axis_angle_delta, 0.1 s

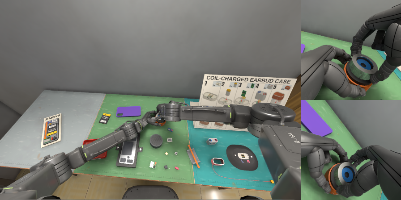R 493 -58 856, 0 0 -100, 98 21 0, 50, tips 14 7 105, 20 70 105, 5 70 106, -9 35 47, -18 35 43. L 493 -45 822, 9 -86 -50, -99 -10 0, 57, tips 13 -4 105, 20 -74 105, 6 -73 106, -9 -36 47, -18 -35 43. Base. Camera 130 0 1438, 64 0 -77, 0 -100 0

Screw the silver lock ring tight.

right position: -0.1 -0.1 -0.1; rotation: 0.00 0.00 1.00 21.0; gripper: 5.7; thumb: 0.0 -0.4 0.0; index: 0.0 0.6 0.0; middle: 0.0 0.5 0.0; ring: 0.0 0.0 0.0; little: 0.0 0.0 0.1
left position: 0.1 0.1 -0.1; rotation: 0.24 -0.25 0.94 0.1; gripper: 4.2; thumb: 0.3 -4.6 -1.3; index: -0.3 2.6 -0.4; middle: -0.1 1.9 -0.4; ring: 0.0 0.0 0.0; little: 0.0 0.0 0.0
base: 0.0 0.0 0.0
